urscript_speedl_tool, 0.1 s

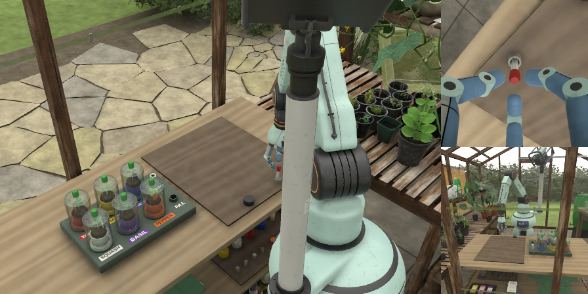R 203 978 1207, 0 100 0, -84 0 54, 26, tips 0 -21 146, 18 11 147, -18 11 146. Base. Camera 1076, 1 60 80, 100 -1 0

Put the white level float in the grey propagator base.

speedl(in_tool([-0.003, -0.001, 0.060, 0.00, 0.00, 0.00]), a=5)
rq_move(208)
set_thumb([0.000, 0.000, 0.000])
set_index([0.000, 0.000, 0.000])
set_middle([0.000, 0.000, 0.000])
set_base([0.000, 0.000, 0.00])
